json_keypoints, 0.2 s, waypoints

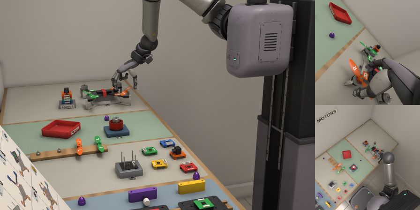R 372 -429 77, 0 0 -100, 97 -25 0, 62, tips 12 3 104, 20 76 105, 5 78 105, -8 35 53. Base. Camera 725 1150 523, -28 -91 -31, -95 30 -1
{"arm": {"points": [371.7, -429.0, 197.1, 332.0, -419.0, 77.1, 411.2, -439.7, 77.1], "thumb": [12.3, 2.7, 104.5], "index": [20.0, 76.4, 105.4], "middle": [4.9, 77.8, 105.2], "ring": [-8.4, 34.5, 52.9]}, "base": [0.0, 0.0, 0.000]}

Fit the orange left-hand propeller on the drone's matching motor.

{"arm": {"points": [374.6, -419.2, 257.5, 334.0, -408.9, 137.5, 415.4, -429.7, 137.6], "thumb": [12.3, 0.8, 104.2], "index": [19.9, 76.7, 105.3], "middle": [4.9, 77.5, 105.3], "ring": [-8.5, 34.0, 55.3]}, "base": [-0.1, 0.3, 0.000]}
